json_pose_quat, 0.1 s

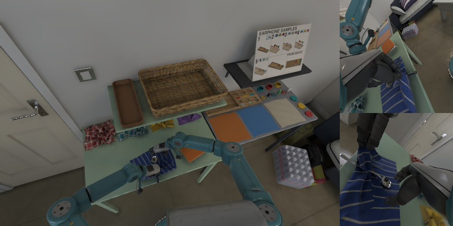R 545 -12 57, 1 4 -100, 32 95 4, 61, tips 15 8 124, 21 85 125, 4 85 125. L 422 52 94, 1 -3 -100, -22 98 -3, 0, tips 14 -43 123, 20 -56 125, 3 -52 124. Base. Camera 156 110 1095, 53 -23 -81, -32 -95 6
{"right": {"position": [0.545, -0.012, 0.057], "rotation": [0.002, 0.164, 0.986, 0.022], "gripper": 0.061, "thumb": [0.015, 0.008, 0.124], "index": [0.021, 0.085, 0.125], "middle": [0.004, 0.085, 0.125]}, "left": {"position": [0.422, 0.052, 0.094], "rotation": [0.002, -0.109, 0.994, -0.017], "gripper": 0.000, "thumb": [0.014, -0.043, 0.123], "index": [0.020, -0.056, 0.125], "middle": [0.003, -0.052, 0.124]}, "base": [0.000, 0.000, 0.000]}

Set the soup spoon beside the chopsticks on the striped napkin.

{"right": {"position": [0.548, -0.012, 0.057], "rotation": [0.002, 0.165, 0.986, 0.018], "gripper": 0.064, "thumb": [0.016, 0.007, 0.124], "index": [0.021, 0.086, 0.125], "middle": [0.004, 0.086, 0.125]}, "left": {"thumb": [0.018, -0.064, 0.114], "index": [0.020, -0.038, 0.117], "middle": [0.004, -0.046, 0.121]}}
